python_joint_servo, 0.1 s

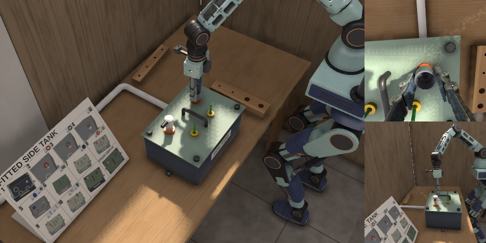R joints -16 48 35 92 -34 51 51, 451 341 192, 0 -1 -100, 20 -98 1, 38. Torso joints 339. Base. Camera -113 1239 1324, 36 -52 -78, -82 -57 -1
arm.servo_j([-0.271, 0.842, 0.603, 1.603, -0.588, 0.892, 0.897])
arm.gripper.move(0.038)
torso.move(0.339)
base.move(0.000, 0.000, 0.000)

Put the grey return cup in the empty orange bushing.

arm.servo_j([-0.278, 0.856, 0.592, 1.606, -0.597, 0.871, 0.904])
arm.gripper.move(0.029)
